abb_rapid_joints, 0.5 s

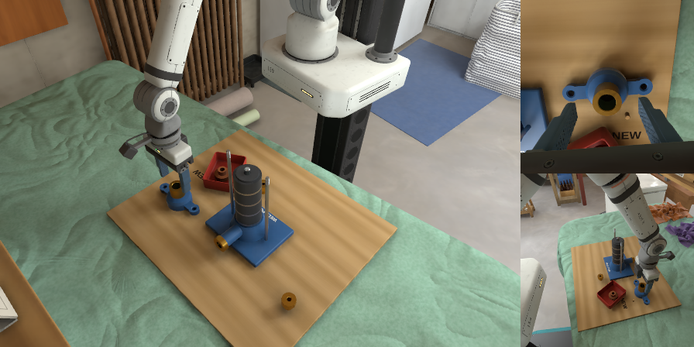R joints -12 47 102 0 31 1, 587 111 883, 0 0 -100, 19 -98 0, 69. Torso joints 591. Camera 814 734 1538, -43 -56 -71, -79 61 0
MoveAbsJ [-11.9,47.1,102.4,0.0,30.6,0.8], vmax, fine, tool0;
g_MoveTo 69.3;
Set_torso [590.7];

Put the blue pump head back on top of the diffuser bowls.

MoveAbsJ [-11.9,51.1,101.5,0.0,27.5,0.3], vmax, fine, tool0;
g_MoveTo 50.3;
